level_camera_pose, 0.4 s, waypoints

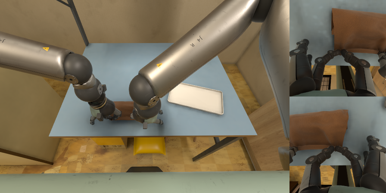R -4 536 258, -5 96 29, 100 5 2, 0, tips 0 -18 145, 23 80 144, 0 0 145, -23 80 144. L -153 538 260, 5 100 8, 100 -5 1, 0, tips 0 17 144, 23 -80 144, 0 1 144, -23 -80 144. Base. Camera 571, 0 82 57, 100 0 0
R499634314495596529600505502000t500500500i500500500m500500500r500500500 L462635315505600508600495501000t500500500i500500500m500500500r500500500 B500500500

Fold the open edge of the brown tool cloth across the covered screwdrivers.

R500633314495596529600505502027t500496500i500521486m500523502r500522485 L460634315505600508600495501031t500507501i500478485m500475502r500480487
